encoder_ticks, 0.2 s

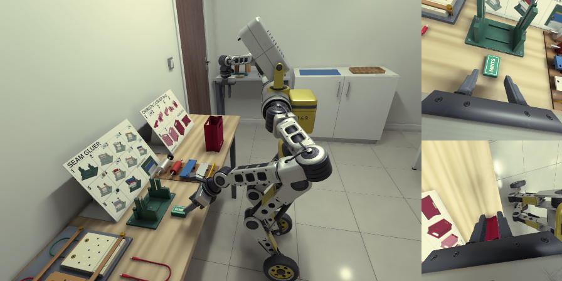R joints 148 68 -126 123 -63 96 144, 324 -288 252, 0 0 -100, -100 8 0, 24. L joints 91 110 -114 120 -116 27 19, 377 459 61, 69 -5 -72, -6 -100 0, 57. Torso joints 368. Base. Camera 119 1102 707, 20 -85 -48, -98 -19 -7
3731,2826,618,3445,1326,3144,3686,24,3084,3300,749,3418,727,2359,2261,57,368,0,0,2048

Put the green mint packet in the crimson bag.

3731,2826,618,3445,1326,3144,3686,24,3094,3255,702,3384,668,2327,2323,57,368,0,0,2048
